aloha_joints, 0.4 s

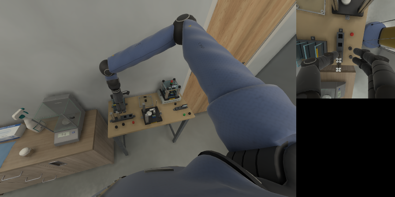R joints 99 12 -113 105 -68 7 1, 656 62 200, -6 -2 -100, -100 -1 6, 43, tips 0 -33 177, 15 32 178, -15 32 178. Torso joints 892. Base. Head -14 48. Camera 135 -23 856, 64 -16 -75, -25 -97 0
[1.733, 0.215, -1.978, 1.829, -1.195, 0.118, 0.015, 0.28, 0.000, -0.033, 0.177, 0.015, 0.032, 0.178, -0.015, 0.032, 0.178, 0.892, 0.000, 0.000, 0.000, -0.250, 0.838]

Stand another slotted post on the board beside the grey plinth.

[1.676, 0.118, -1.995, 1.692, -1.158, 0.101, -0.015, 0.28, 0.000, -0.034, 0.177, 0.015, 0.031, 0.178, -0.015, 0.031, 0.178, 0.894, 0.000, 0.000, 0.000, -0.249, 0.838]
